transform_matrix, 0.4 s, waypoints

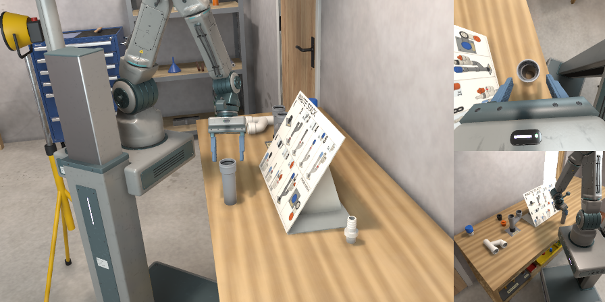R 74 -313 141, -44 -20 -88, -41 91 0, 70. Camera -944 -936 693, 78 48 -41, 49 -87 -7
matrix: -0.799 -0.409 -0.441 0.074 -0.359 0.912 -0.197 -0.313 0.483 0.001 -0.876 0.141; gripper: 0.070

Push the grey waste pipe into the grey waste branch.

matrix: -0.796 -0.414 -0.441 0.050 -0.366 0.910 -0.193 -0.324 0.482 0.008 -0.876 0.121
